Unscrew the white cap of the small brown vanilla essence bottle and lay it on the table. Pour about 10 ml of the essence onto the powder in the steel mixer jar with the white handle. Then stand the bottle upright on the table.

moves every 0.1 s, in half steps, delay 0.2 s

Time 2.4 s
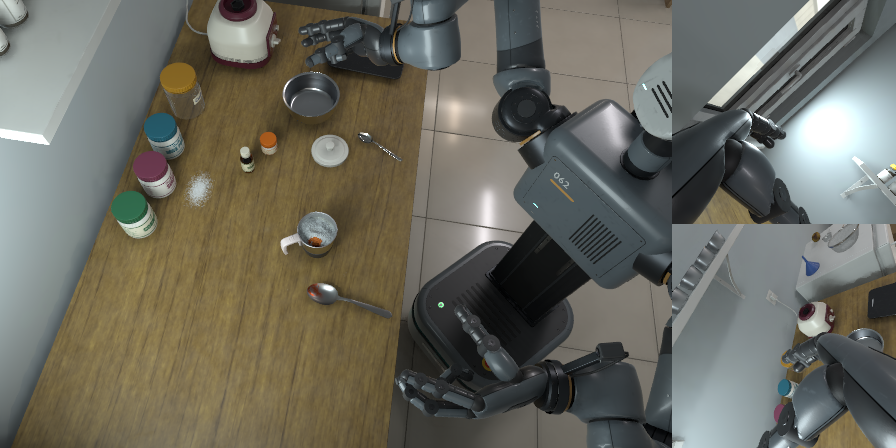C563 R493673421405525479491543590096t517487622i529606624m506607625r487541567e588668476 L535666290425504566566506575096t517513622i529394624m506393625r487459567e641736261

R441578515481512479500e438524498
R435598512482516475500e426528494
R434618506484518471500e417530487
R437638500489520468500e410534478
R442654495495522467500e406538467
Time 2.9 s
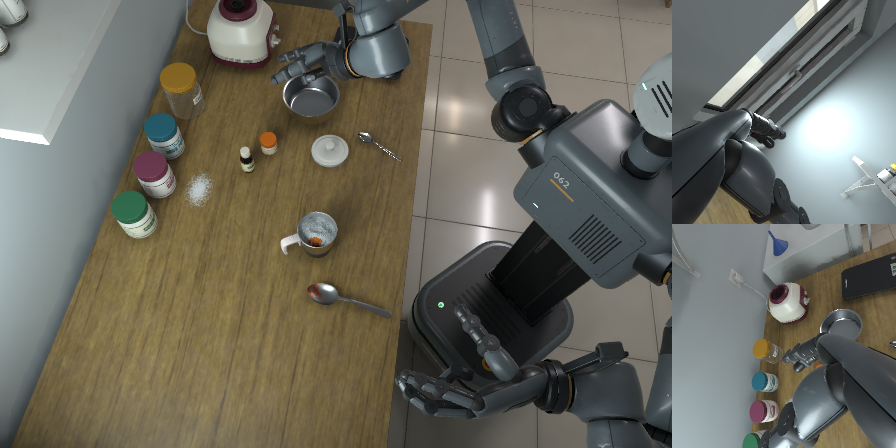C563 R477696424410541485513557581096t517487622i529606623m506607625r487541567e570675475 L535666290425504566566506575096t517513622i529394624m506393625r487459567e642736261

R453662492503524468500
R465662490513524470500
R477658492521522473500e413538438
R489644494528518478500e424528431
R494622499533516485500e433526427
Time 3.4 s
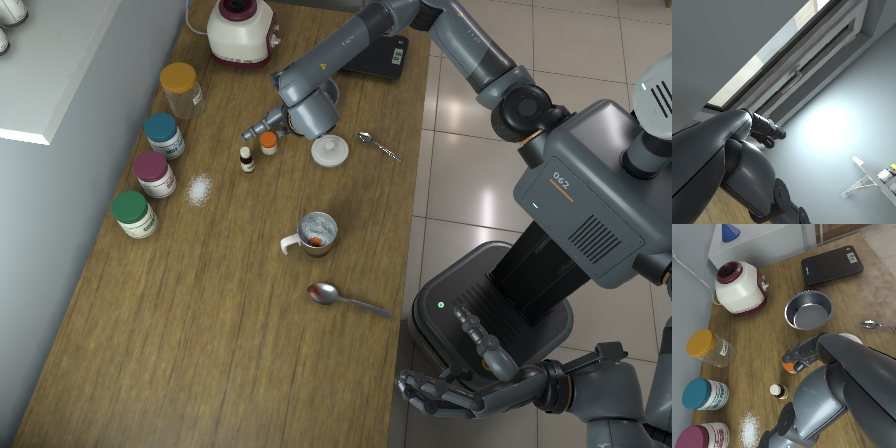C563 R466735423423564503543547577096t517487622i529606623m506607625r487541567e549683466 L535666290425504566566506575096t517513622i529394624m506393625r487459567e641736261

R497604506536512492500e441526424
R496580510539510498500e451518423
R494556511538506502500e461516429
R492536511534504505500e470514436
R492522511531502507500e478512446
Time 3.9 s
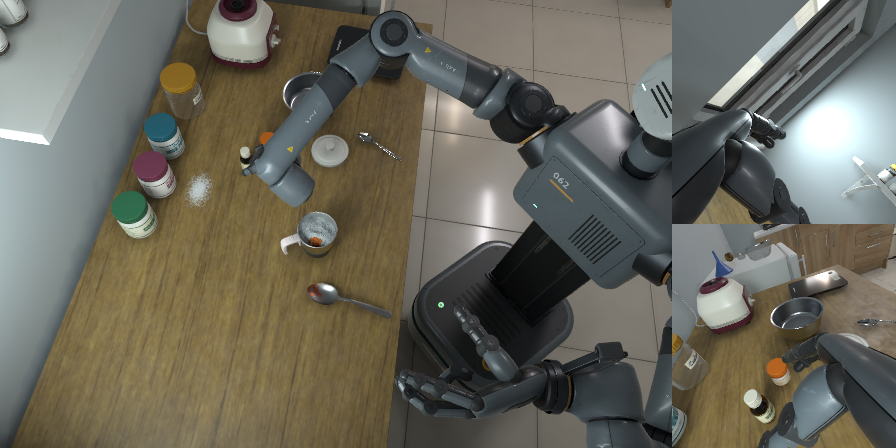C563 R464764425432565534557517581096t517487622i529606623m506607625r487541567e532691446 L535666290425504566566506575096t517513622i529394624m506393625r487459567e641736261

R491510507525500508500e485510457
R491504505519500507500e491506468
R493500503512500504500e494502477
hold
hold
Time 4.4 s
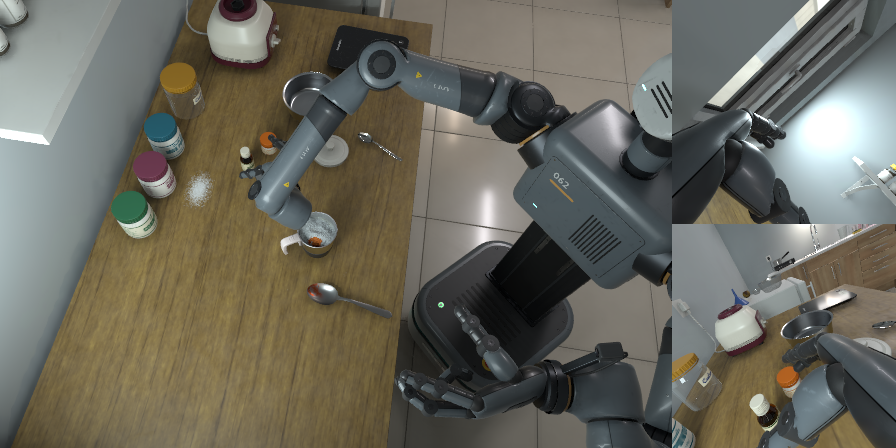C563 R461768428429550549557500582096t517487622i529606623m506607625r487541567e526694431 L535666290425504566566506575096t517513622i529394624m506393625r487459567e641736261

hold
R500502502t500504501i500497501m500496500 L500510512496498497500t500496501i500503501m500504500
R497506504t500509502i499491501m500491500 L498524526493494493500t500491502i499509501m500509500
R495510505t500511501i499489501m500488500 L496536540490490488500t500489501i499511501m500512500
R495512505t500512501i499488500m500488500 L494542548488488486500t500488501i499512500m500512500
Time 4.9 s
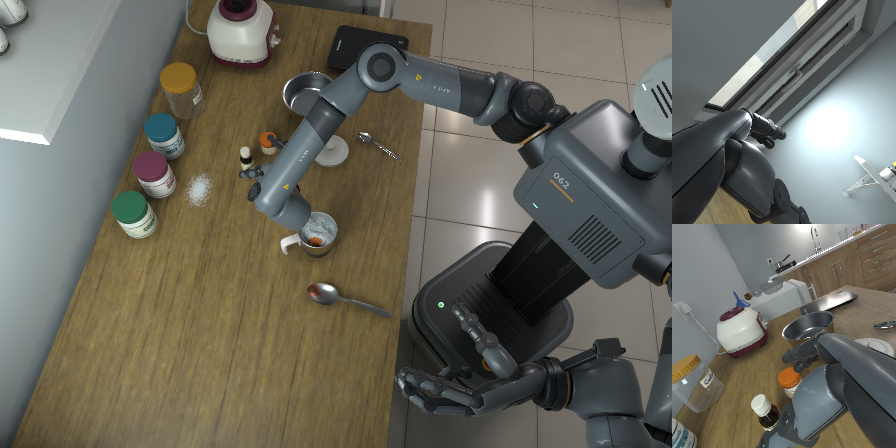C563 R461769429429550549557500582096t517489623i529604624m506605625r487541567e526694431 L535668291424506565565507576096t517511623i529396624m506395625r487459567e642736261

R495512505t500512500i499489500m500488500 L494548552486486486500t500488500i499511500m500512500
R493512507t500512500i499489500m500488500 L494550552486486486500t500488500i499511500m500512500
R493512507t500512500i499488500m500488500 L494548552486488486500t500492500i500505500m500507500e475490504
R493512507t500501500i500500499m500499500 L494548552486488484500t500491500i500504500m500504500r500500499
R493512507t500509499i500496499m500496499r500500499 L493548554486486484500t500499500m500502500r500501500
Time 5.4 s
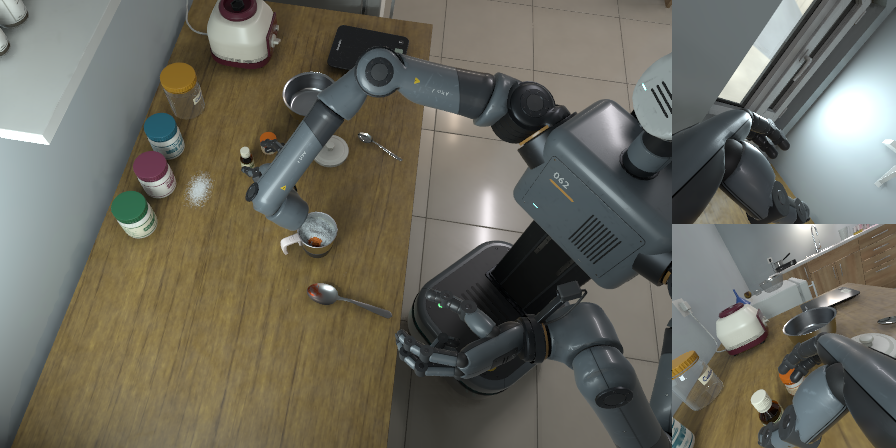C563 R459772430429550549557500582057t517510624i527583625m506584625r487541567e525696430 L533682305419524553556509582059t517491624i527416625m506416625r487459567e639733260

R493512505t499500500i500498500m500497500r500499500 L493548554486486484500i500501500m500501500
R495512505t500503500i499495501m500495500 L494548552486488486500t500488499i499507500m500508499r500500499
R493512505t500503500i500498500m500499500 L492548551486488486500t500499500i500502500m500502500r500499500
R493512505t501518497i499492499m500493498r500501498 L492548553486486484500t500492499i500505499m500505499
R493512507t500501500i500498500m500498500r500501500 L493548556486486484500t500504500i500499500m500499500r500500501
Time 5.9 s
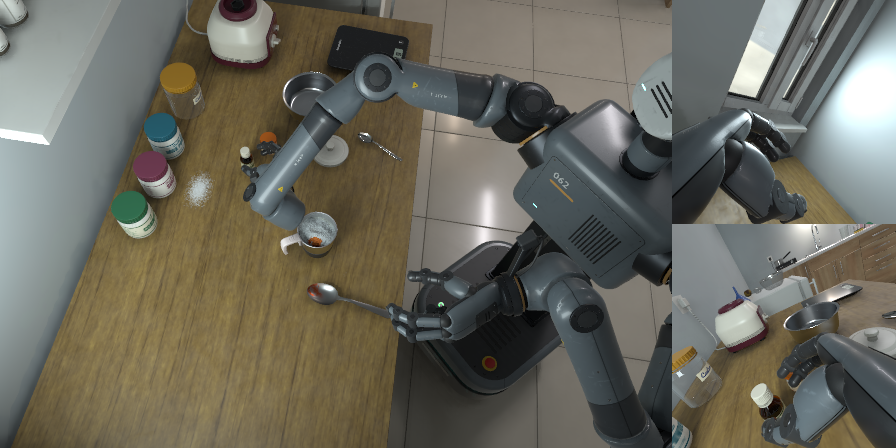C563 R457776432429550550557500582048t517514624i526579625m506579624r487540567e525699429 L531696319417541538547512588045t517482624i526421625m506421624r487460566e629728263

R493512507t500504500i500497500m500497500 L493550554486488484500e449450518
R493512505t500493501i500503500m500502501r500500501 L492550553486488484500e449428516
R493512505i500502500 L492548551486486486500e443424527
R493514505 L494548552486486486500e441432537
R493514507 L494548552486488484500e444432546
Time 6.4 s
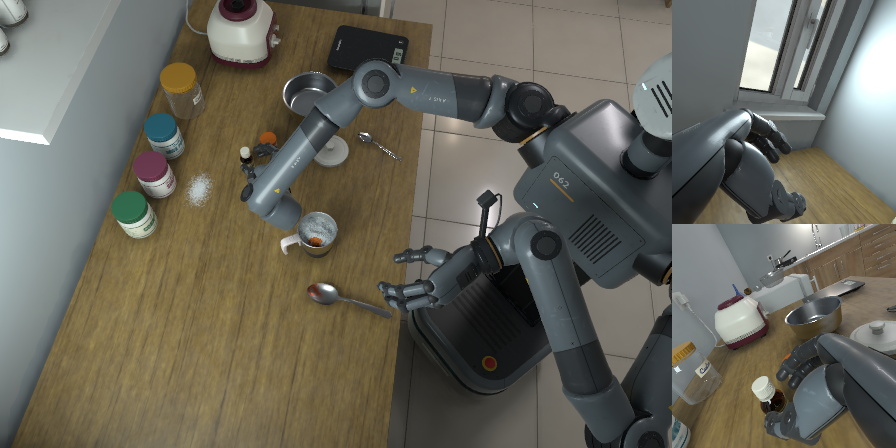C563 R455779433429550550557500582040t517519623i526576624m506576624r487541566e524701428 L529708331420555524538516591049t517486623i527420625m506421624r487460567e617718267

R493512507t500501500i500499500m500499500 L492548551486488484500e445436556
R493512505t500505500i500498500 L492550553486488484500e445438564
R493512505t500502500m500498500 L492548551486488484500e448446573
R493506503t500505500i500498500m500498500 L494534540490490488500e462458561
R498506502t501512498i500494499m500494499r500500498 L498526528493494491500e477468543
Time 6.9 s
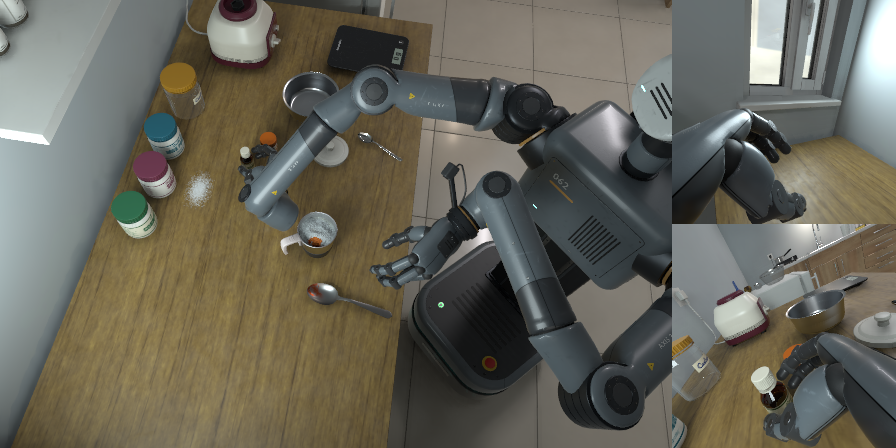C563 R453782435429550550557500582039t517520623i526576624m506576624r487541566e524704426 L526723346427569505529524593049t517486623i527420625m506421624r487460567e599697284

R500502500t500502500i500499500m500499500r500499500 L500514512
Rt499496500
Rt499492501m500502501r500500501 L500498498500500500500
Rt500497500m500496500
hold
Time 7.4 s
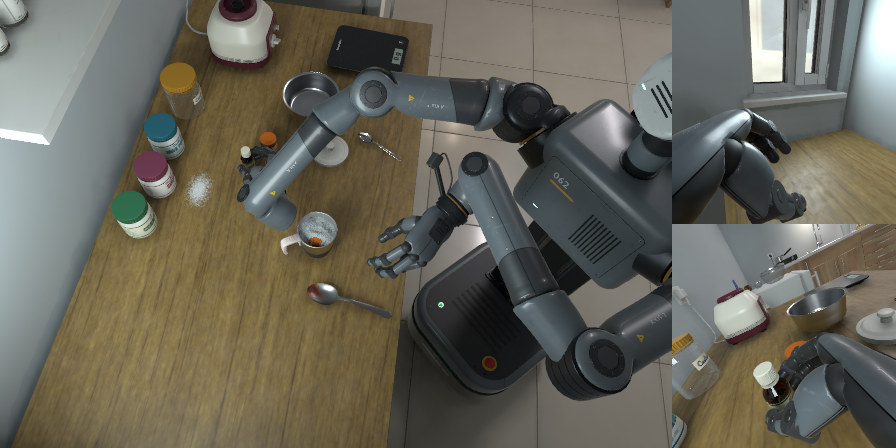C563 R452783435429550550557500582036t517521623i526574624m506574624r487540566e524705426 L526727349430571501527526593049t517486623i527420625m506421624r487460567e596693290

Rt500501500m500495500
Rm500495500
hold
Rm500495500
Rt500505499i500498500m500498499
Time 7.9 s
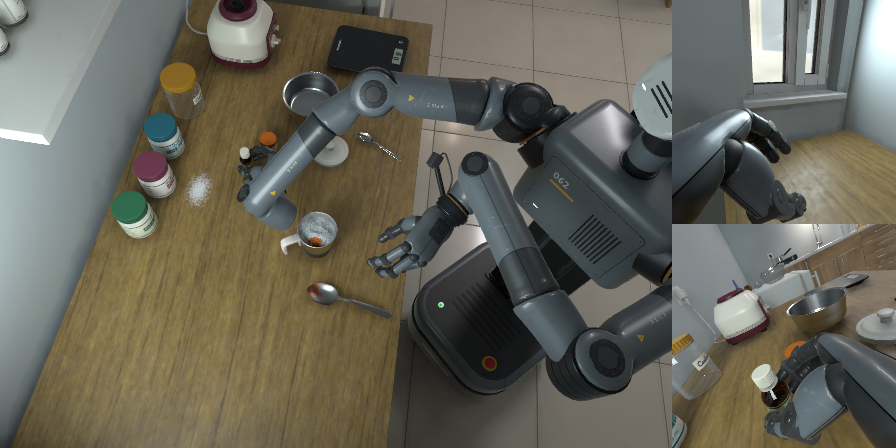C563 R452783435429550550557500582034t517521623i526574624m506568625r487540566e524705426 L526727349430571501527526593049t517486623i527420625m506421624r487460567e596693290

Rt501519496i499492499m500492497r500500498
Rt503531491i499486497m500487494r500500497
Rt503532489i499485496m500484493
Rt503531489i499485496m500480492r500500497
Rr500500497
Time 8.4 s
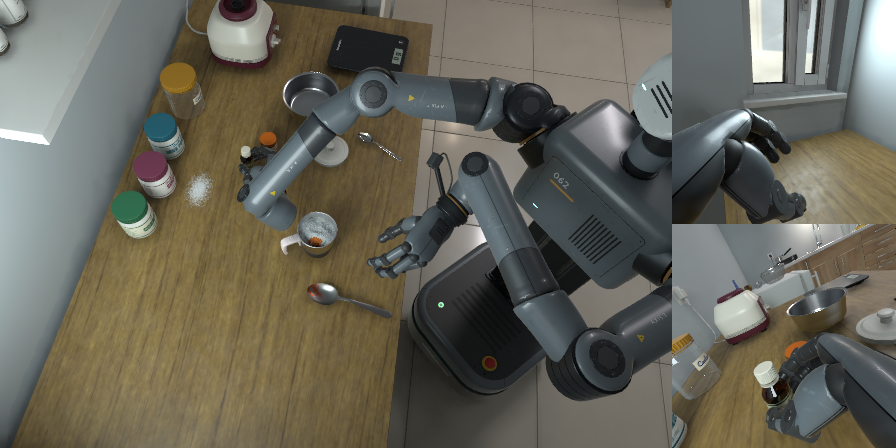C563 R452783435429550550557500582026t517526623i526569624m506567624r487540564e524705426 L526727349430571501527526593049t517486623i527420625m506421624r487460567e596693290

hold
Rt503532488r500500497
hold
R500486500
R503462496r500501498
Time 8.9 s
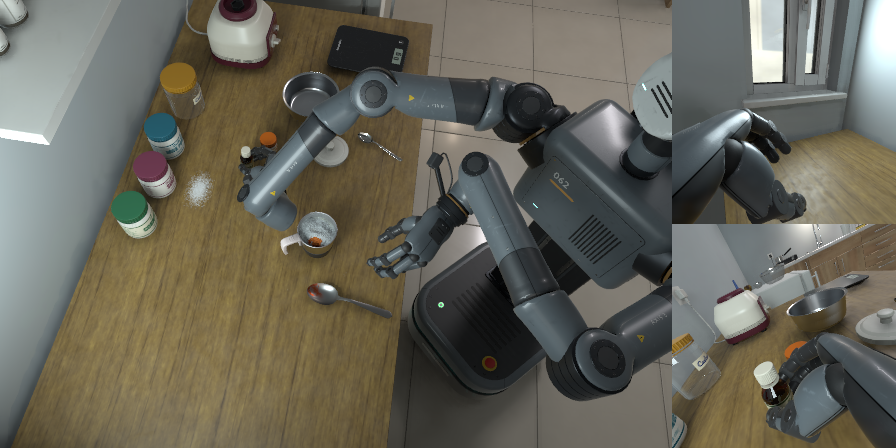C563 R453783435429550550557500582025t517526623i525568624m506566625r487541560e524705426 L526727349430571501527526593049t517486623i527420625m506421624r487460567e596693290

R508440487497504504500 L502500500
R514428474495514507500
R520430463492522511500r500501499
R524440453490528515500
R527450444487532516500
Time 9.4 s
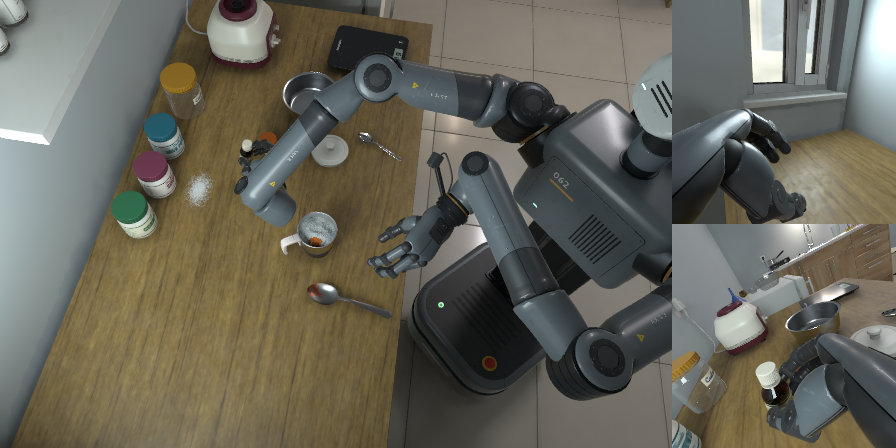C563 R455770432431549553562504578024t517526623i525568624m506565625r487542558e525698428 L526727350430571501527526593049t517486623i527420625m506421624r487460567e596693290

R530456436487534516500
R538464429487532516500e496488461
R541468421487532516500e495482444
R544472416487532516500e499480443
R546478412487532516500e499486441
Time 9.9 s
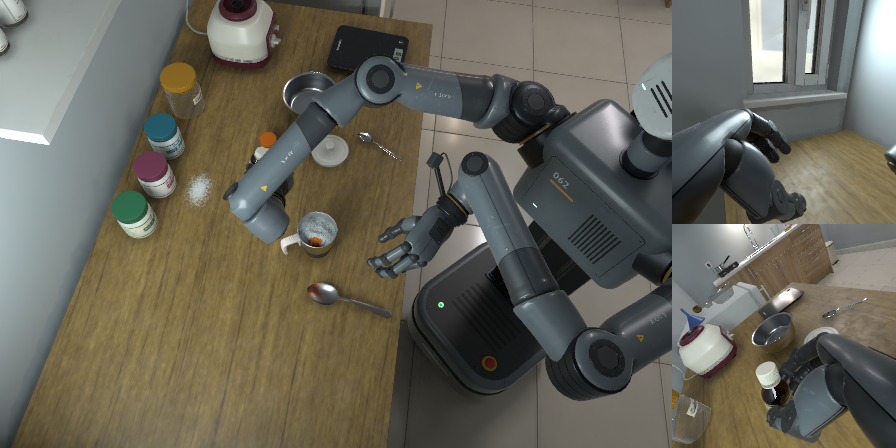C563 R465757413443547567581524553024t517526623i525568624m506565625r487542557e524693419 L526727350430571500527526593049t517486623i527420625m506421624r487460567e596693290

R549484411488532514500e503490444
R551488407487532516500e505492444
R554492405487532516500
R554494403487532516500
R554496405485532516500e505508456
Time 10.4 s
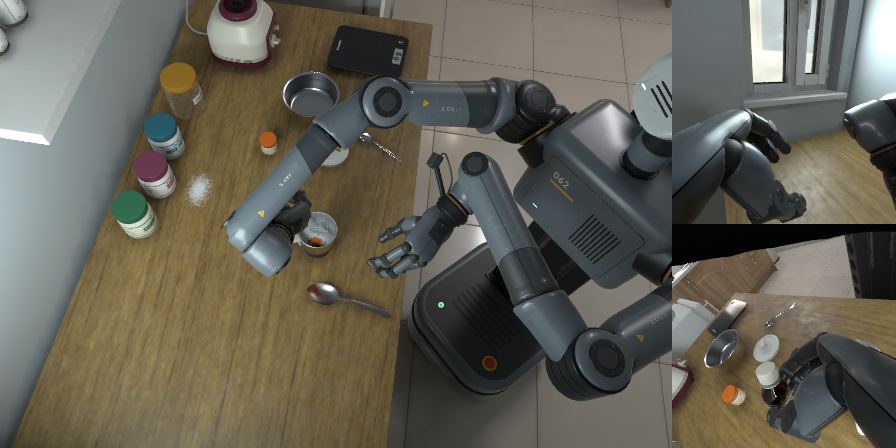C563 R477753391456548576588539527024t517526623i525568624m506565625r487542557e524690407 L526727350430571500527526593049t517486623i527420625m506421624r487460567e596693290

R553496407485532516500e508500451
R542498428490526513500e510494461 Le501482504
R520500465 Le504452511
Le507434517
R499502504498500500500 Le509432522
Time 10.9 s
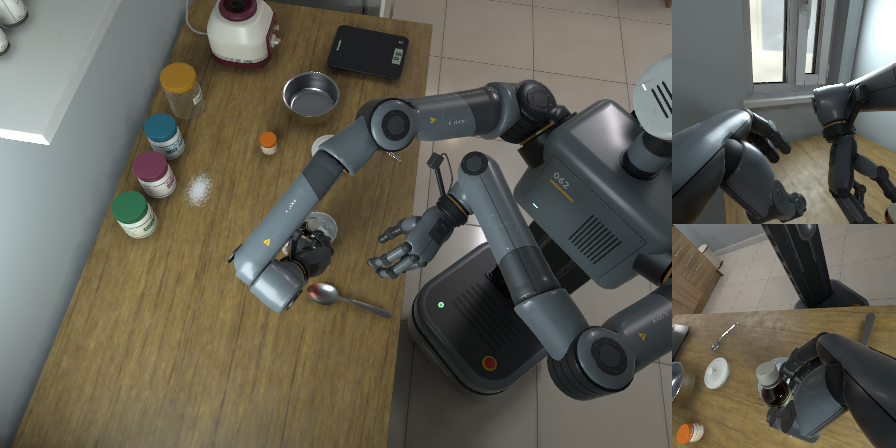C563 R490751369471551581586552499024t517526623i525568624m506565625r487542557e526691395 L526727349430571501527526593049t517486623i527420625m506421624r487460567e596692291

Le512428526
Le515426531
Le517432535
R514498476497508504500 L496504499e509454530
R536498441490520511500 L489512502500498498500
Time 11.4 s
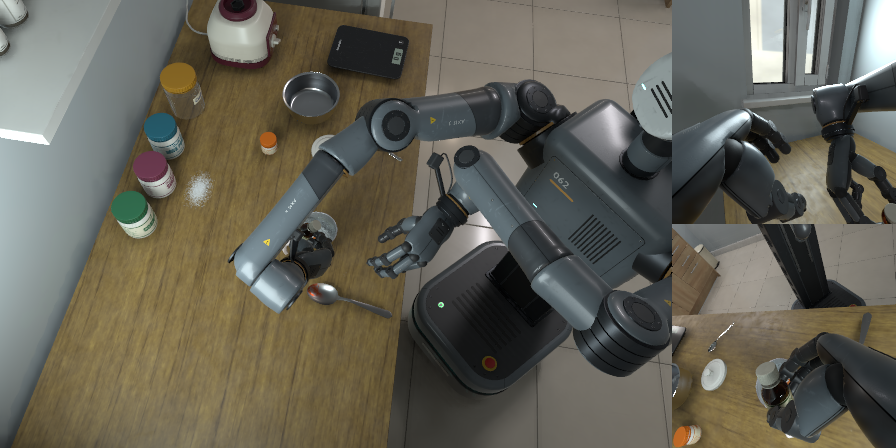C563 R490752369471551581586552498024t517526623i525568624m506565625r487542557e526691395 L526727350430571501527526593049t517486623i527420625m506420624r487460567e600669298

R547498420488528514500 L482520501
R549498419487532516500 L476528500
R541496436490528515500 L471532504
R529496456490520511500 L471532505
R516498476493512505500 L475528506
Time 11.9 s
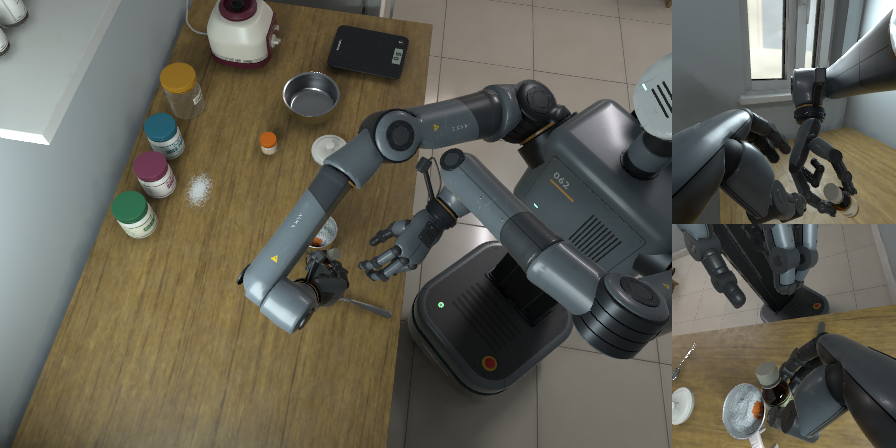C563 R501751352482556581577559476024t517526623i525568624m506565625r487542557e528692389 L521732350430572500527526593049t517486623i527420625m506420624r487460567e598669302

R507498491498506502500 L481520505
R502500498 L490512500
hold
hold
hold
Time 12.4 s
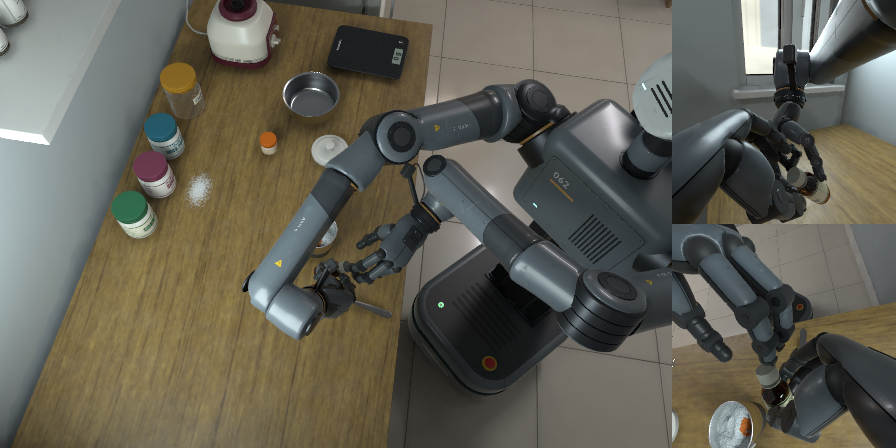C563 R504751348487558581573561468024t517526623i525568624m506565625r487542557e528692388 L516738351430572500527526593049t517486623i527420625m506420624r487460567e595674305

hold
L494504497t500496500i500503500m500503501
L487508492502502500500t500495500i500505500m500508501
L479516493502502498500t500495500m500505500
L477520492502502498500t500496500i499505500m500506500
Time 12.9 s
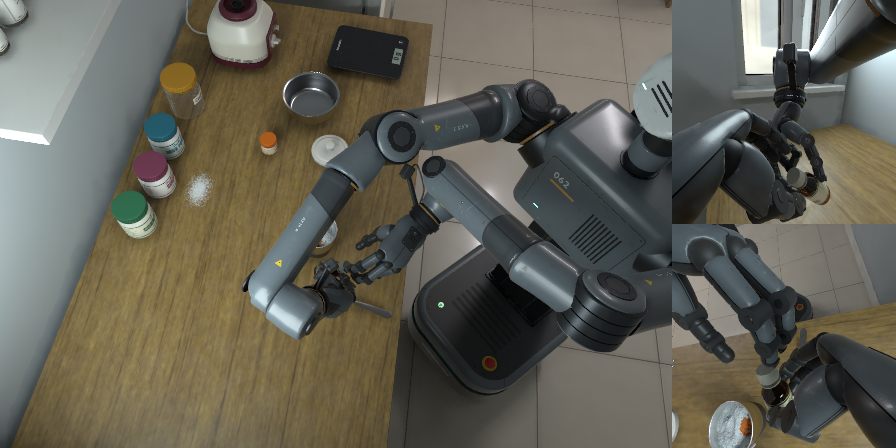C563 R504751348487558581573561468024t517526623i525568624m506565625r487542557e528692388 L515739350430572501527525593044t517483624i526422625m506424625r487460567e594675305

L482518497502504498500t500496500i499506500
L488512498502504498500m500503500
L494506499t499500500i500501500
Lt500494499i500504499m500504499r500500499
Lt500499500i500501500m500501500r500501500
